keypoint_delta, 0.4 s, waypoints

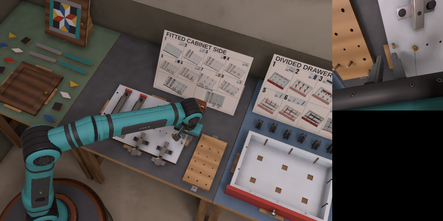R 82 1357 685, 0 100 0, -92 0 40, 19. Camera 1425, -1 85 52, 100 1 0

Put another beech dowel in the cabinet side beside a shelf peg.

R581502519498499499499499499
